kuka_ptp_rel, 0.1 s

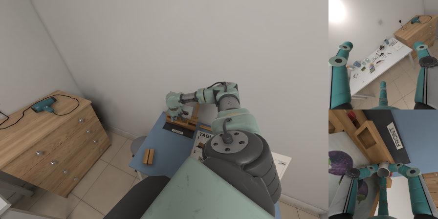R joints 53 70 -81 87 75 -76 2, 438 -585 139, 13 -35 -93, 68 71 -17, 27, tips 0 -21 147, 20 11 146, -19 10 146. L joints 157 25 67 117 -36 -144 6, 215 592 669, 95 9 -30, 8 -100 -4, 142, tips 0 82 147, 71 -41 147, -71 -41 147. Torso joints 492. Base. Head -48 43. Camera 79 -62 794, 49 -55 -68, -74 -67 0

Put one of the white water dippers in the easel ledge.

R: PTP_REL {A1 0.03, A2 -0.08, A3 -0.30, A4 -0.15, A5 -0.15, A6 0.33, A7 0.00}
R: GRIP(12.5)
